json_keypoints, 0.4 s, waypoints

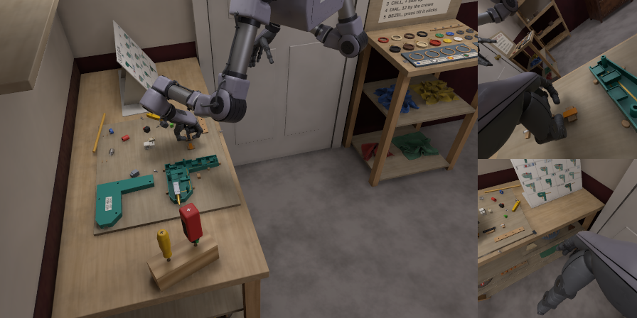R 222 -64 1048, -37 43 -82, 92 6 -39, 96, tips 15 -12 123, 26 105 124, 5 106 125, -16 106 122, -40 102 103. L 250 366 909, 0 0 -100, 48 88 0, 10, tips 16 -28 108, 22 -63 109, 5 -43 74, -11 -40 66, -27 -38 60. Base. Camera -619 1124 1846, 47 -56 -68, -79 -61 -4
{"right": {"points": [266.9, -116.4, 1146.9, 169.1, -67.5, 1070.8, 275.9, -60.9, 1026.1], "thumb": [15.0, -12.0, 123.1], "index": [25.9, 105.4, 124.4], "middle": [5.0, 106.3, 125.3], "ring": [-16.1, 106.2, 121.7], "little": [-39.7, 102.0, 103.2]}, "left": {"points": [250.1, 365.8, 1028.7, 257.3, 379.1, 908.7, 242.9, 352.8, 908.7], "thumb": [15.6, -28.0, 107.9], "index": [22.3, -62.5, 109.4], "middle": [5.0, -43.5, 73.6], "ring": [-11.3, -40.1, 65.7], "little": [-27.0, -37.6, 59.6]}, "base": [0.0, 0.0, 0.000]}

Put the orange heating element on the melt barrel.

{"right": {"points": [266.9, -116.4, 1147.0, 169.0, -67.5, 1070.8, 275.8, -60.9, 1026.1]}, "left": {"points": [243.3, 370.7, 1022.2, 250.5, 384.1, 902.2, 236.0, 357.6, 902.2], "thumb": [15.6, -28.6, 107.7], "index": [22.3, -64.2, 109.8], "middle": [5.0, -43.5, 73.7], "ring": [-11.3, -40.1, 65.6], "little": [-27.1, -37.6, 60.0]}, "base": [0.0, -0.2, 0.000]}
